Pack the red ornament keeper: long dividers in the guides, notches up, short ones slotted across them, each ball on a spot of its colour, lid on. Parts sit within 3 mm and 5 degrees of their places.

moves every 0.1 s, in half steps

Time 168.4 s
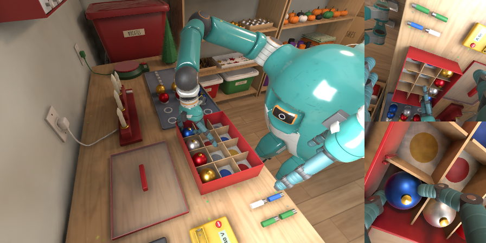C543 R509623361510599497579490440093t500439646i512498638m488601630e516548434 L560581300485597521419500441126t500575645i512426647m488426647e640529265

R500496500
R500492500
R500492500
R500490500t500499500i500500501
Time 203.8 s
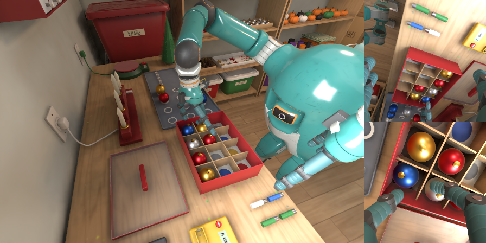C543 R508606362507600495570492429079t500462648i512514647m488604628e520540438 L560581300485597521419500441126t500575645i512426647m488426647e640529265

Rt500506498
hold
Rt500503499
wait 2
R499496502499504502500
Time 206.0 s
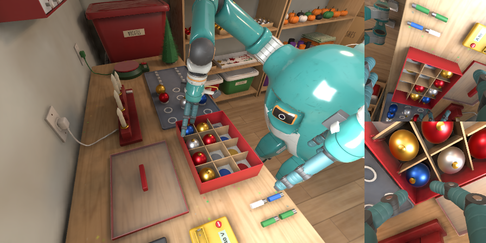C543 R505605366485599499483496402074t500468646i512514647m488604628e527529438 L560581300485597521419500441126t500575645i512426647m488426647e640530265

R496500505500534507500
R498500503500536507500
R499502502501536506500e497502490
R499502502499536504500
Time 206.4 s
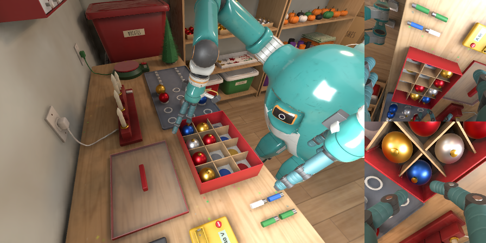C543 R504605367481598503458495409074t500468646i512514647m488604628e527527436 L560581300485597521419500441126t500575645i512426647m488426647e640529265

R496502502498536506500
R498502503500534507500e501500488
R499504502501532506500e493510492
R496512505500520503500
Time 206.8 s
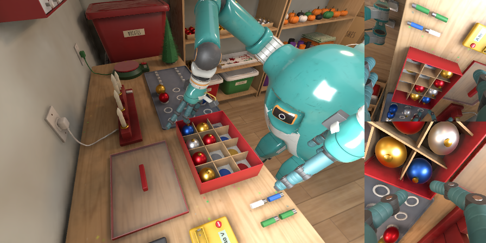C543 R504606368478597508437492423074t500468646i512514647m488604628e527528434 L560581300485597521419500441126t500575645i512426647m488426647e640529265

R495518506
R497516508
hold
hold
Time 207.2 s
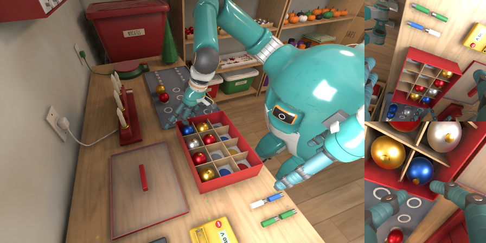C543 R503609369478597509434492425074t500468646i512514647m488604628e526530434 L560581300485597521419500441126t500575645i512426647m488426647e640529265

hold
Rt500503500
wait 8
R498516499
R498530499499500502500
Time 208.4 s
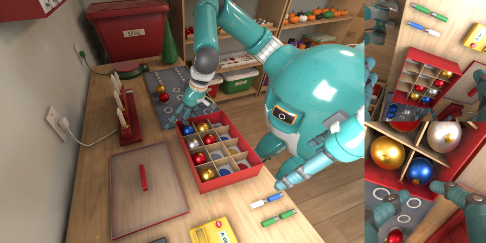C543 R503610368477597509434491425071t500470646i512514647m488604628e526530434 L560581300485597521419500441126t500575645i512426647m488426647e640529265

R498532499
R499522502
R500520500
R500518500
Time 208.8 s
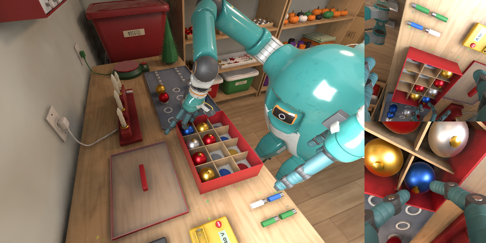C543 R503615368477597508434491425071t500470646i512514647m488604628e524532434 L560581300485597521419500441126t500575645i512426647m488426647e640529265

R500512500
R500506500
R500504500
R500506500
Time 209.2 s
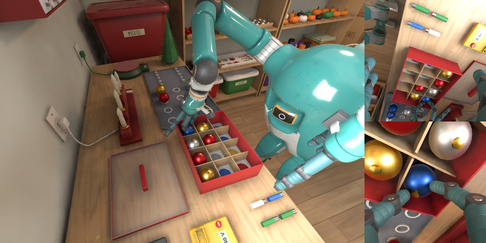C543 R503617368477597508434491425071t500470646i512514647m488604628e524533433 L560581300485597521419500441126t500575645i512426647m488426647e640529265

hold
R500504500
R498502499
R498500496
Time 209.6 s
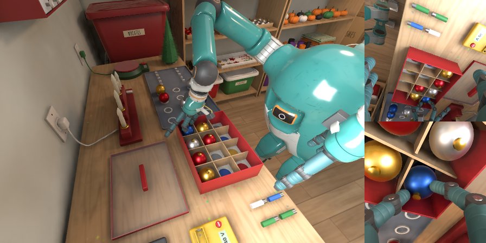C543 R503618368477597508434491425071t500471646i512514647m488604628e523534433 L560581300485597521419500441126t500575645i512426647m488426647e640529265

hold
R500500497
R498500496
hold
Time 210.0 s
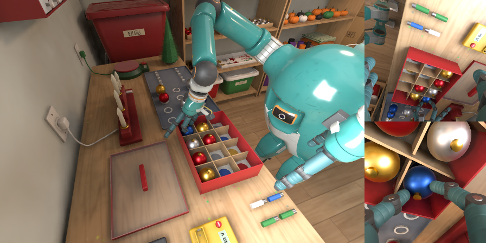C543 R502618368477597508434491425071t500471646i512514647m488604628e523534432 L560581300485597521419500441126t500575645i512426647m488426647e640529265

R498500496
hold
R500500497
R498498496
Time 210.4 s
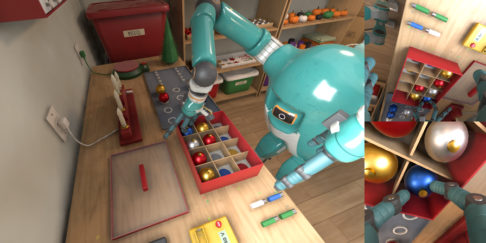C543 R502618367477597508434491425071t500471646i512514647m488604628e523534432 L560581300485597521419500441126t500575645i512426647m488426647e640529265

hold
R498500499
R498500499
hold
hold
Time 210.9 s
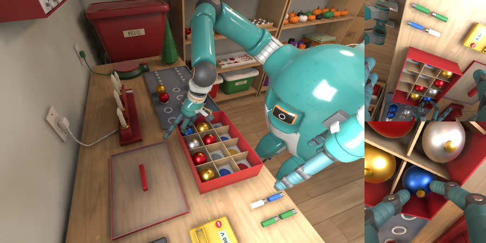C543 R502618366477597508434491425071t500471646i512514647m488604628e523534431 L560581300485597521419500441126t500575645i512426647m488426647e640529265

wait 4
R500496500
R500494500
R500492500
R500488500
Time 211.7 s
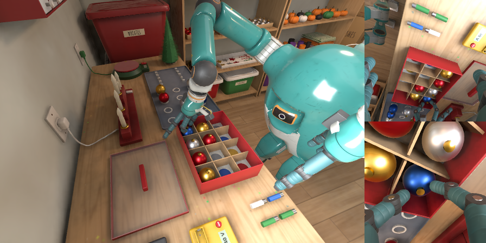C543 R502617366477597508434491425071t500471646i512514647m488604628e523534431 L560581300485597521419500441126t500575645i512426647m488426647e640529265

R500476500
R500466500e512482501
R500464500
R500466500
